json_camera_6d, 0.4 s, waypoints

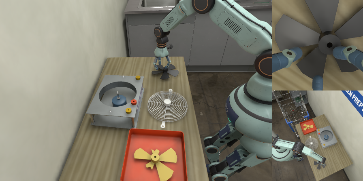R 173 -172 1260, 7 75 66, 11 65 -75, 54, tips 0 -35 146, 30 17 147, -31 18 147. Base. Camera 1563, -7 -75 -65
{"arm": {"position": [0.173, -0.172, 1.260], "rotation": [0.991, -0.124, 0.042, 0.113, 0.648, -0.753], "gripper": 0.054, "thumb": [0.000, -0.035, 0.146], "index": [0.030, 0.017, 0.147], "middle": [-0.031, 0.018, 0.147]}, "base": [0.000, 0.000, 0.000]}

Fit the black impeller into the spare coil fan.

{"arm": {"position": [0.203, -0.164, 1.265], "rotation": [0.995, -0.095, 0.012, 0.072, 0.653, -0.754], "gripper": 0.054, "thumb": [0.000, -0.035, 0.146], "index": [0.030, 0.017, 0.147], "middle": [-0.031, 0.017, 0.147]}, "base": [0.000, 0.000, 0.000]}
